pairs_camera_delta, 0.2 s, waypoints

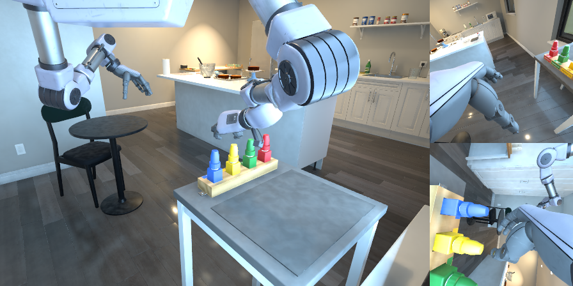R 47 -25 885, 5 28 96, -99 -9 8, 41, tips 15 19 124, 23 75 125, 5 75 125, -11 40 66, -27 38 59. L -338 -213 1087, 24 96 15, -72 28 -63, 96, tips 15 12 123, 26 -105 124, 5 -106 125, -16 -106 122, -40 -102 103. Base. Camera 1347, 1 -93 -37

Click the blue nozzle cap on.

R: position x=-1 y=+0 z=-1 rotation rx=-1.3 ry=+0.0 rz=+0.0 grip=-1 thumb thumb_x=+0 thumb_y=+0 thumb_z=+0 index index_x=+0 index_y=+0 index_z=+0 middle middle_x=+0 middle_y=+1 middle_z=+0 ring ring_x=+0 ring_y=+0 ring_z=+0 little little_x=+0 little_y=+0 little_z=+0 | L: position x=+0 y=+0 z=+0 | base forward=+0 left=+0 turn_left=+0.0
